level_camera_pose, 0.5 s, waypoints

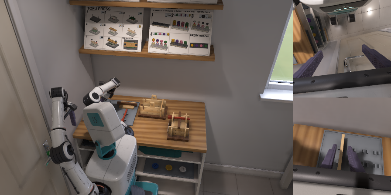R -391 1132 1522, -58 81 9, 17 0 99, 36. L -450 927 991, 0 100 0, -24 0 -97, 128. Base. Camera 1242, -1 58 82, 100 1 0
R402783630442581509517500599036 L388732498500600500476500403128 B500500500

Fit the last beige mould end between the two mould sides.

R403793631442581510517500599036
